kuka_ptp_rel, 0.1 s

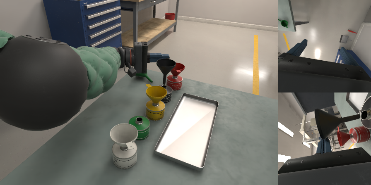R joints 69 58 -92 92 -13 -88 19, 906 -603 159, 62 -79 0, 0 0 -100, 0. L joints 106 16 -92 69 104 -98 54, 911 -28 459, 0 0 -100, 0 100 0, 110. Torso joints 701. Camera 269 -907 460, 69 46 -55, 56 -83 1

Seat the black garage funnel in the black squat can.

R: PTP_REL {A1 0.01, A2 -0.40, A3 -0.96, A4 -0.64, A5 -0.03, A6 0.01, A7 0.98}
